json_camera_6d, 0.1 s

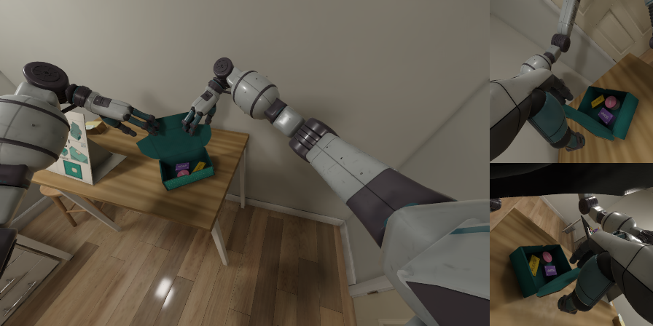R -202 -156 718, -39 64 66, -48 46 -74, 80, tips 21 8 153, 30 108 155, 6 108 154. L -388 -119 619, 25 42 87, -96 5 26, 80, tips 21 -8 153, 30 -108 155, 6 -108 154. Base. Head -24 46. Camera 585, 0 -69 -72
{"right": {"position": [-0.202, -0.156, 0.718], "rotation": [0.784, 0.608, -0.126, -0.479, 0.464, -0.745], "gripper": 0.080, "thumb": [0.021, 0.008, 0.153], "index": [0.030, 0.108, 0.155], "middle": [0.006, 0.108, 0.154]}, "left": {"position": [-0.388, -0.119, 0.619], "rotation": [-0.068, 0.907, -0.416, -0.965, 0.047, 0.258], "gripper": 0.080, "thumb": [0.021, -0.008, 0.153], "index": [0.030, -0.108, 0.155], "middle": [0.006, -0.108, 0.154]}, "base": [0.000, 0.000, 0.000], "head": [-0.417, 0.803]}

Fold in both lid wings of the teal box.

{"right": {"position": [-0.202, -0.156, 0.717], "rotation": [0.784, 0.608, -0.127, -0.481, 0.464, -0.744], "gripper": 0.080, "thumb": [0.021, 0.008, 0.153], "index": [0.030, 0.108, 0.155], "middle": [0.006, 0.108, 0.154]}, "left": {"position": [-0.388, -0.098, 0.645], "rotation": [-0.098, 0.908, -0.407, -0.964, 0.014, 0.264], "gripper": 0.080, "thumb": [0.022, -0.008, 0.153], "index": [0.030, -0.108, 0.155], "middle": [0.006, -0.108, 0.154]}, "base": [0.000, 0.000, 0.000], "head": [-0.417, 0.803]}
